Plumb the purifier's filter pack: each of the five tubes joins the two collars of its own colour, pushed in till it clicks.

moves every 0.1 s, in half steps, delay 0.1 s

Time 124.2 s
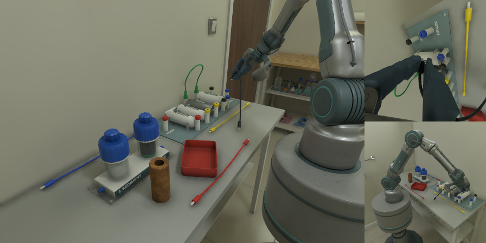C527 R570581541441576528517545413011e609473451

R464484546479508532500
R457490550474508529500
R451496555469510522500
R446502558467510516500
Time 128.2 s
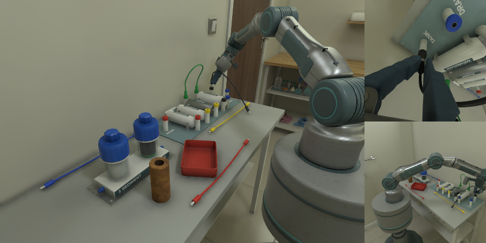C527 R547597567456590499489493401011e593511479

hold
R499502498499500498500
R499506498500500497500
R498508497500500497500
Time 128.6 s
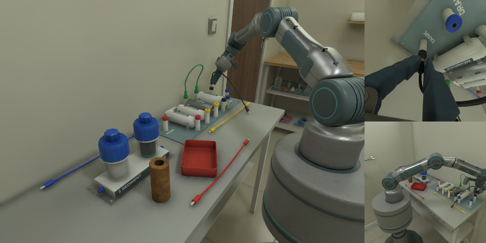C527 R547598567457590498489493401011e592512479

R498506497
R499508496
R500510497
R500516497
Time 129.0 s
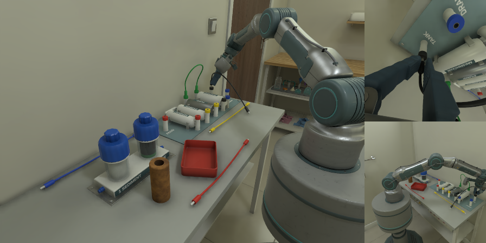C527 R547599567456590499489494401011e592512479

R500522497
hold
hold
hold
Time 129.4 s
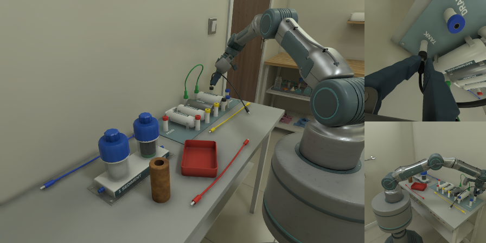C527 R547599567456590499490494401011e592513480

R499514496
R499506496
R499496496
R499490496
R499488496
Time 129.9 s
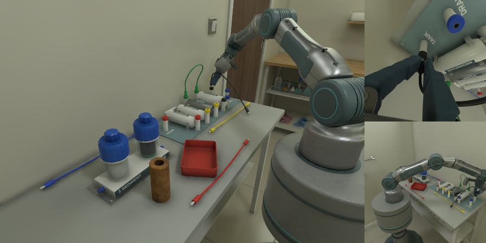C527 R547599568457590499489493401011e592512479

hold
hold
R500496497
hold
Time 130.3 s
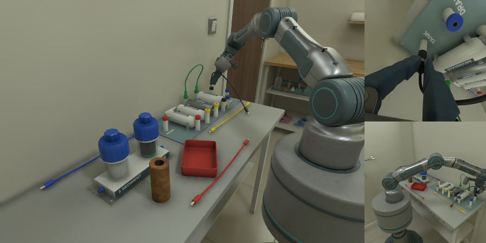C527 R547598567457590499489493401011e592511479

hold
R503496498
R508494497
R508496497
R502500496
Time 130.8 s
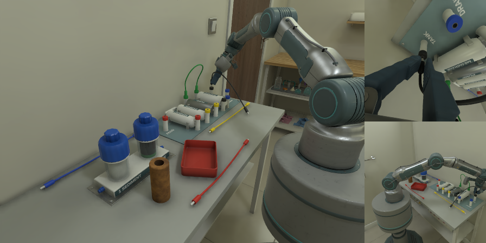C527 R548598567457590499489493401011e593511479

R498508497
R498512497
R499512496
R499510496
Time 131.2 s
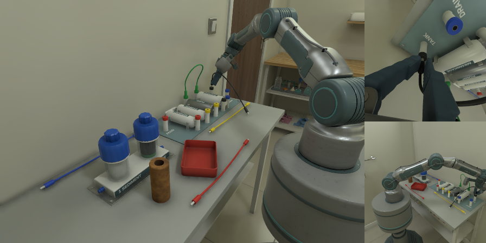C527 R548600568457590499489493401011e592512479

R499508496499500498500
hold
hold
hold
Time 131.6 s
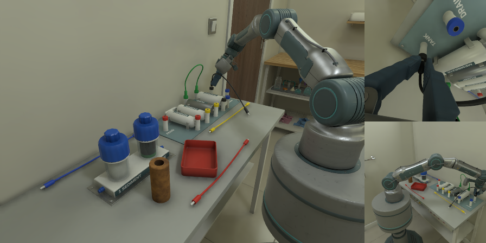C527 R548600568457590499489493401011e592513480

hold
R499510496
R499516496500500497500
R499522496499500496500
R497526495
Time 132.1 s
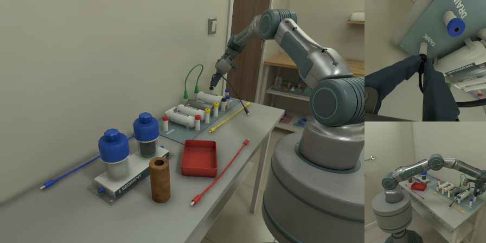C527 R548601568457590499489494401011e592513480

R497532495497500495500
R497534495497500495500
R497530495
hold
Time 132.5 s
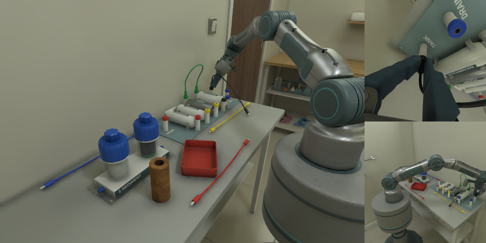C527 R548602568458591499489494401011e592515480

hold
R498520494498500497500
R499510496499500498500
R499500496498500501500
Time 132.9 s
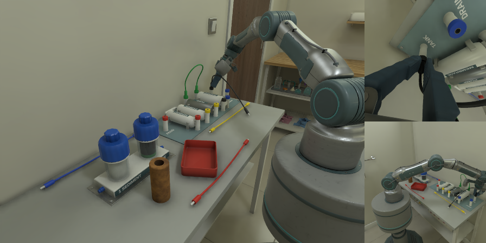C527 R548602568458591499490494401011e592514480

R499492496500502503500
R499490496
hold
hold
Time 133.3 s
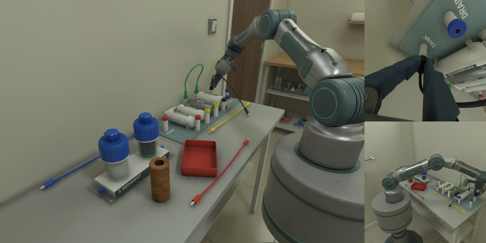C527 R548602568457590499489493401011e592513480

R499490496501500502514
hold
hold
hold
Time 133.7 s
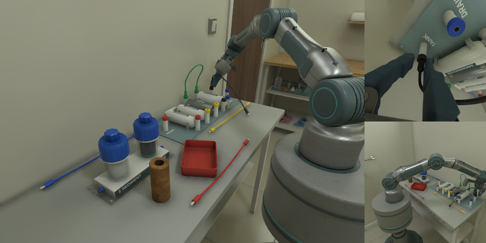C527 R547601567457590499489494401025e592512479

R505498497
R511496495
R524488493499500498500
R541480485498500494500
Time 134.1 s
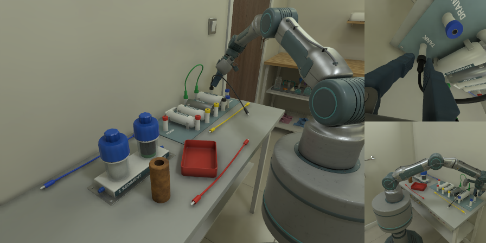C527 R550601567457590499489493401025e594511479

R558474471499502488523
R570474450497504482500
R576478431493506476500
R578488417490506473500
